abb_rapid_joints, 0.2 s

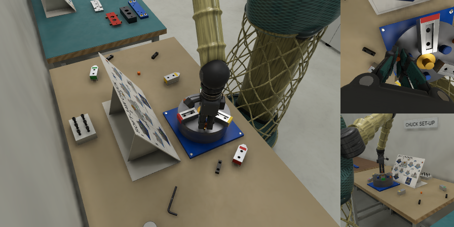R joints 115 -9 36 84 136 43 107, 741 175 124, 0 0 -100, -73 -68 0, 9. Torso joints 803. Base. Camera 1217 495 832, -44 -47 -76, -74 68 1
MoveAbsJ [114.7,-9.5,36.0,84.0,136.0,43.2,106.6], vmax, fine, tool0;
g_MoveTo 9.2;
Set_torso [803.3];
Set_base [0.0,0.0,0.0];

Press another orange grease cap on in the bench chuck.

MoveAbsJ [113.6,-9.8,35.5,83.5,135.5,42.4,106.9], vmax, fine, tool0;
g_MoveTo 0.2;
